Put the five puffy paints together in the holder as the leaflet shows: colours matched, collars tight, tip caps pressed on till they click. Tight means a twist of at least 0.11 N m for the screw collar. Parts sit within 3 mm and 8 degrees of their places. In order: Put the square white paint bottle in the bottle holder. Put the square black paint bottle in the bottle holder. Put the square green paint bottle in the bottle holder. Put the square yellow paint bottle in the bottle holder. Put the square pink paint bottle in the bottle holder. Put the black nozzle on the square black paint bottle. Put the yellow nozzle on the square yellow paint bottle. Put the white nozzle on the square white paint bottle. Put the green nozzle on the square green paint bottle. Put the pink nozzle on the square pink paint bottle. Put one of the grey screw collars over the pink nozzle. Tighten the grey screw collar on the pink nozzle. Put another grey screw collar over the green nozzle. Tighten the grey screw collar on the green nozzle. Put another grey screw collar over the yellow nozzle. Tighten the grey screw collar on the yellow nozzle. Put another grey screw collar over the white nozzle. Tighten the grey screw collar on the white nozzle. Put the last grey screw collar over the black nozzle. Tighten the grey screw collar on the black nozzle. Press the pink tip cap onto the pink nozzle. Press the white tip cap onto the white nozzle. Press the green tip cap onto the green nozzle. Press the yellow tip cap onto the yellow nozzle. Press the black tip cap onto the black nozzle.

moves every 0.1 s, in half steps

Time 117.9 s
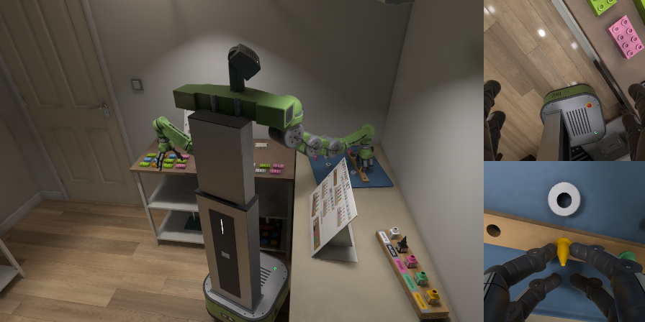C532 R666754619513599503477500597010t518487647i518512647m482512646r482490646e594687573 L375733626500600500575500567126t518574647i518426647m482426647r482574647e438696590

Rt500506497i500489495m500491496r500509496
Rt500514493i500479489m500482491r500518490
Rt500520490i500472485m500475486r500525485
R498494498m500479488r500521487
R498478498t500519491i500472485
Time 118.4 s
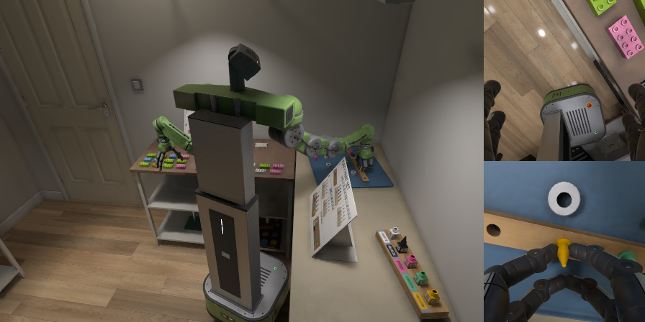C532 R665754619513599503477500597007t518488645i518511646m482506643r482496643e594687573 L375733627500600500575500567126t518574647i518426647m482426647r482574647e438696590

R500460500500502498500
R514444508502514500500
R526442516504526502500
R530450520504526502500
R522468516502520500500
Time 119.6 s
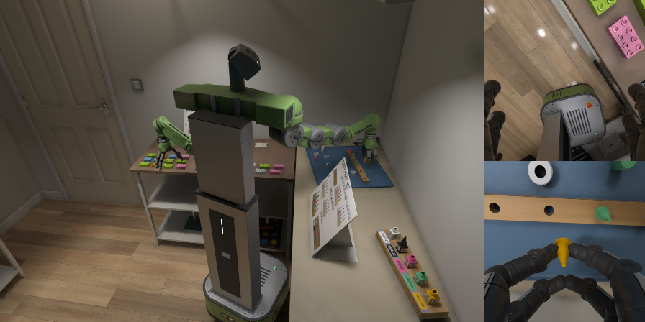C532 R672741623514599503494497600007t518488645i518510646m482506643r482496643e600672577 L375733627500600500575500567126t518574647i518426647m482426647r482574647e438696590

R496498498
hold
hold
hold
hold
B497499500
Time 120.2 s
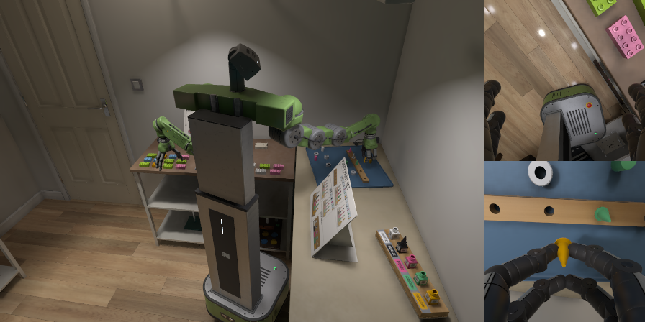C532 R672741623514599503494497600007t518488645i518510646m482506643r482496643e600673577 L375733626500600500575500567126t518574647i518426647m482426647r482574647e438696590

B487495501
B473489501
B459484501
B449480501
B443478502
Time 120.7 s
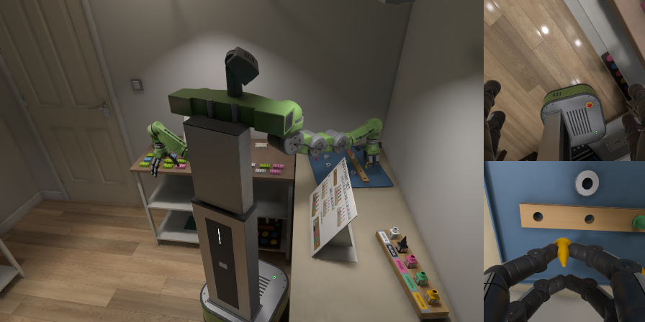C532 R668740605514599503494497600007t518488645i518510646m482506643r482496643e597674561 L372733607500600500574500567126t518574647i518426647m482426647r482574647e435696573

B444478502
B448480502
B458483502
B470488501
B485494500
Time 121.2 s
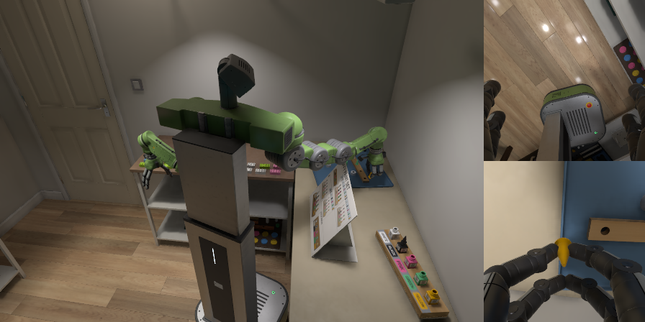C532 R664740581514599504493497600007t518488645i518511646m482506643r482496643e593673537 L368733582500600501574499567126t518574647i518426647m482426647r482574647e431696548

hold
hold
hold
hold
hold
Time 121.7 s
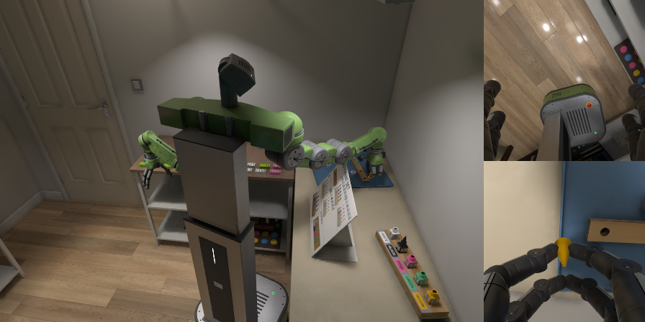C532 R664741583514599503493498600007t518488645i518511646m482506643r482496643e592673536 L368733584500600500574500567126t518574647i518426647m482426647r482574647e430696547

hold
hold
hold
hold
hold
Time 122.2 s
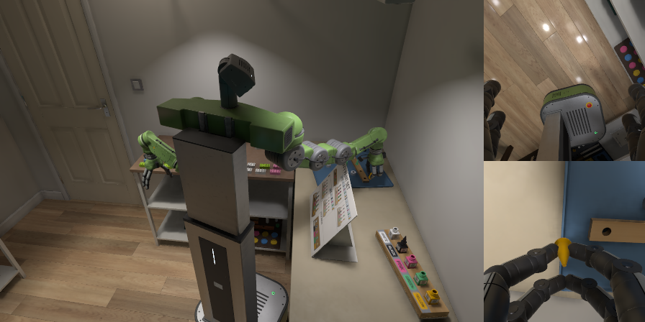C532 R664741582514599504493497600007t518488645i518511646m482506643r482496643e592673535 L368733583500600500574500567126t518574647i518426647m482426647r482574647e430696547

R498474498
R498446496
R498408496
R496382496
R498362494
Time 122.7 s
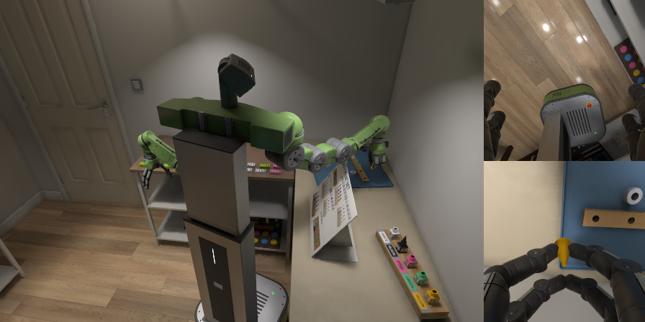C532 R664721582514599504493497600007t518488645i518511646m482506643r482496643e592671535 L368733583500600500574500567126t518574647i518426647m482426647r482574647e430696547

R496358488
R496360472
R494366454
R494386428
R495410402
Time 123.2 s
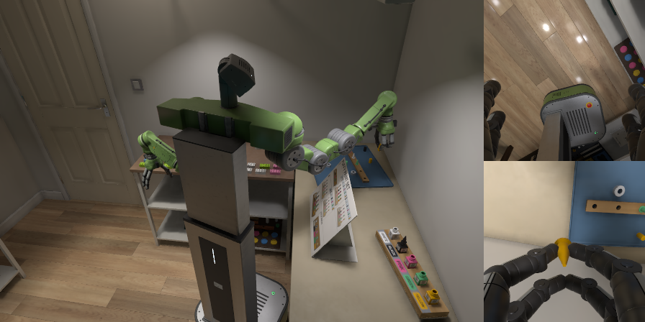C532 R663691574515599504493497600007t518488645i518511646m482506643r482496643e594658532 L368733583500600500574500567126t518574647i518426647m482426647r482574647e430696547

R493446378
R493476362496502502500
R493494356
R493500356
R491500354496502502500
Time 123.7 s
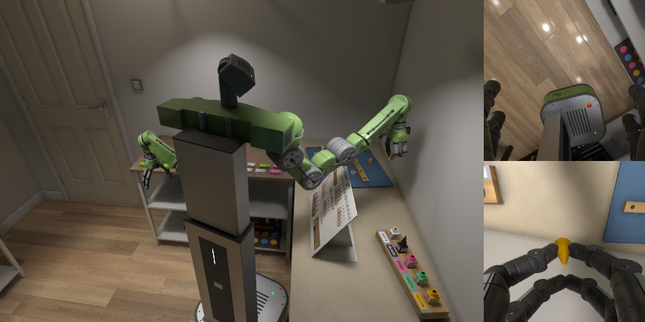C532 R661684537515599504494497600007t518488645i518511646m482506643r482496643e589659514 L368733583500600500574500567126t518574647i518426647m482426647r482574647e430696547

R491502354
R491500354496502502500
R493500356
R493500356496502502500
R493502354
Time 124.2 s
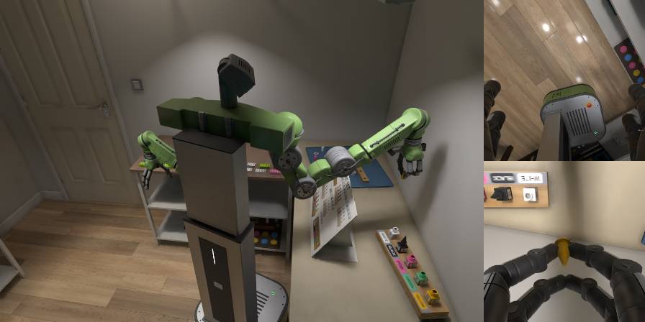C532 R659684500515599502496499600007t518488645i518511646m482506643r482496643e583659496 L368733583500600500574500567126t518574647i518426647m482426647r482574647e430696547

R491502354496502502500e484482440 Le500502500
R491500356496502502500
R491498358
R491500358496502500500
R493500358496502500500
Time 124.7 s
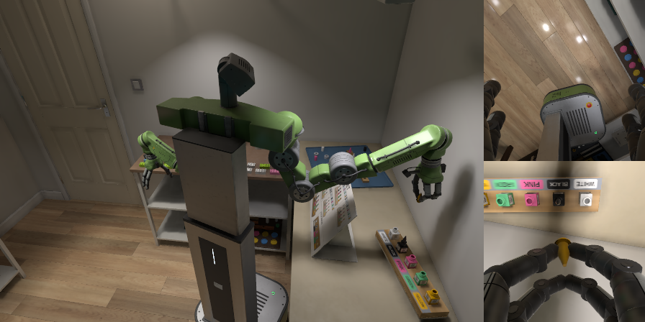C532 R657684463514599500497501600007t518488645i518511646m482506643r482496643e581657480 L368733583500600500574500567126t518574647i518426647m482426647r482574647e430696547

R493500358496502500500
R493498358
R491498358496502500500
R491500358
R491508362
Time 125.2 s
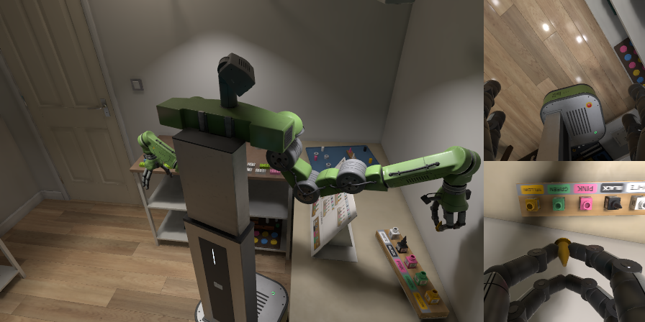C532 R655685427513599498498502600007t518488645i518511646m482506643r482496643e584653463 L368733583500600501574500567126t518574647i518426647m482426647r482574647e430696547

R493526374
R493546392
R496576430e498544468
R498602466e492566490
R500626492
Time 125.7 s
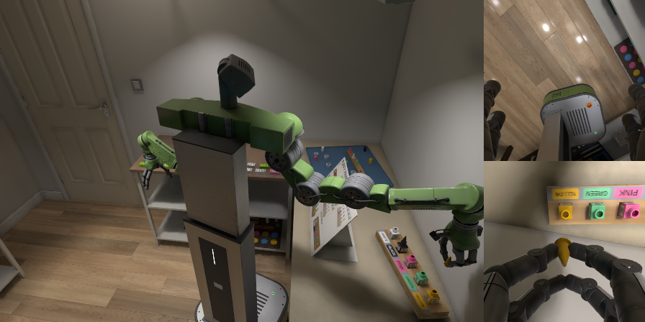C532 R654703407513599498498502600007t518488645i518511646m482506643r482496643e585660450 L368733583500600501574500567126t518574647i518426647m482426647r482574647e430696547

R500634502
R500630504
R500618504498502498500
R500586504
R498556504
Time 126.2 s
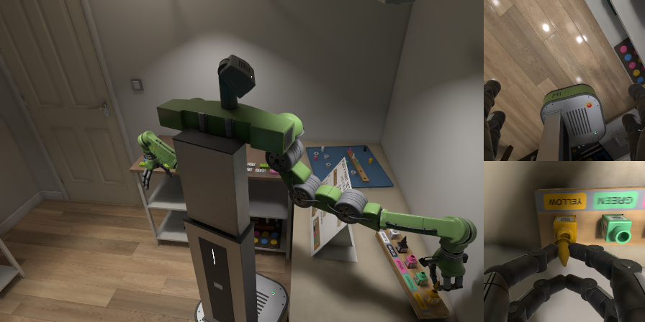C532 R654731407513599497499503600007t518488645i518511646m482506643r482496643e583678452 L368733583500600501574500567126t518574647i518426647m482426647r482574647e430696547

R498524504
R498510504
hold
hold
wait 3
R498496504
